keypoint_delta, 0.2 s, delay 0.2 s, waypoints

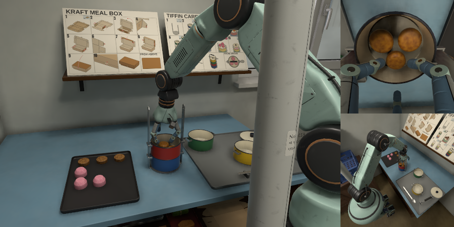R -16 438 842, -7 99 12, -97 -9 21, 71, tips 0 -34 146, 26 15 147, -57 33 147. Base. Camera 545, 1 37 93, 100 -3 0

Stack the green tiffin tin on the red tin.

R499410500507501499498501501t500500501i500500500m500500500 B500500500
